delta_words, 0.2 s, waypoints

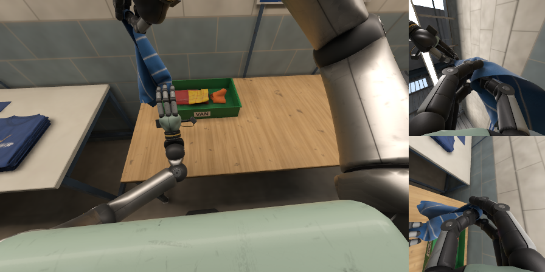R -185 106 435, -74 43 52, -11 -84 54, 0, tips 0 -1 143, 23 -5 144, 0 12 150, -23 -5 144. L -135 301 407, -9 -75 65, -12 66 74, 0, tips 0 4 144, 23 3 144, 0 -11 149, -23 1 144. Base. Head -5 55. Camera 657, 0 82 57, 100 0 0

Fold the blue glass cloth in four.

R left 5 near 1 tipnear 8 ccw 1 tipright 1t500509496i500500500m500484493r500500500 L right 2 up 3 near 1 tipaway 0t500491495i500500500m500513495r500500500 B500500500
